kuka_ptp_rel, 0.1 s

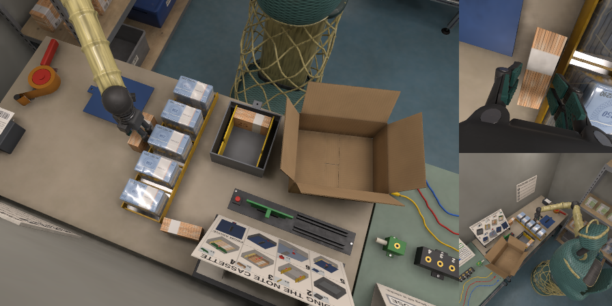R joints 94 57 65 101 88 67 -136, 730 -352 84, 0 1 -100, -1 100 1, 58. Torso joints 793. Base. Camera 1053 153 1207, -31 -14 -94, -37 93 -2

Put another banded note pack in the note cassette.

PTP_REL {A1 -0.18, A2 -0.05, A3 -0.12, A4 -0.15, A5 -0.09, A6 -0.25, A7 -0.06}
